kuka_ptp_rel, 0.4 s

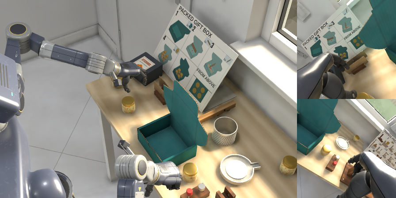R joints 67 73 -63 128 62 -98 47, 411 -236 1014, 0 0 -100, 100 0 0, 72, tips 15 -12 123, 16 105 124, 6 44 74, -10 40 67, -22 39 60. L joints 59 93 -101 101 49 -48 63, 577 251 941, 19 0 -98, -98 -1 -19, 56, tips 15 -11 124, 24 -81 126, 6 -84 125, -10 -40 66, -22 -39 60. Torso joints 540. Base. Camera 60 -774 2104, 33 59 -74, 86 -50 -1

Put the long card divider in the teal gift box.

R: PTP_REL {A1 0.03, A2 -0.02, A3 0.02, A4 0.10, A5 0.01, A6 -0.04, A7 0.04}
R: GRIP(71.8)
L: PTP_REL {A1 -13.56, A2 -2.22, A3 -1.15, A4 -26.54, A5 17.47, A6 3.71, A7 -19.58}
L: GRIP(24.2)
L: SET_thumb({thumb_x 0.0, thumb_y -10.8, thumb_z 0.1})
L: SET_index({index_x 0.0, index_y 12.0, index_z 0.0})
L: SET_middle({middle_x 0.0, middle_y 14.6, middle_z 0.1})
